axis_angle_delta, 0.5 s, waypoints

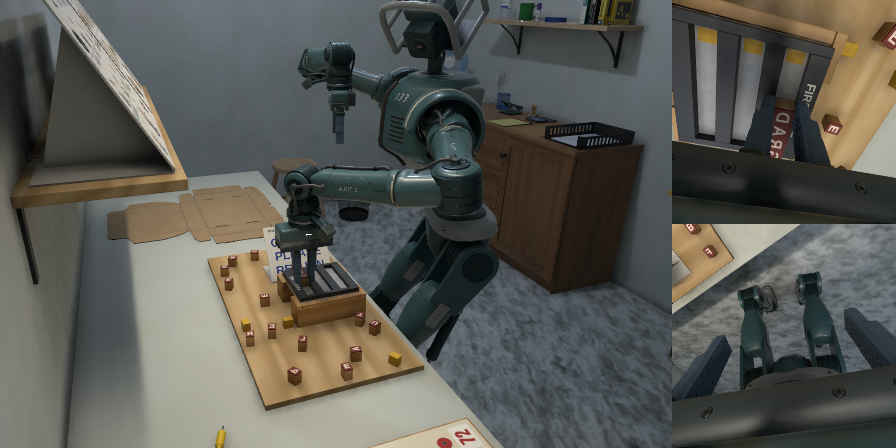R 272 -50 290, 0 0 -100, 0 -100 0, 110. L 375 394 88, 1 0 -100, 95 30 1, 19. Base. Camera 386 1398 628, -7 -92 -39, -100 7 1

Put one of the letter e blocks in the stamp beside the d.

right position: 0.0 0.0 0.0
left position: 0.0 0.0 0.5; rotation: -0.63 0.78 0.01 0.5; gripper: 3.4
base: 0.0 0.0 0.0
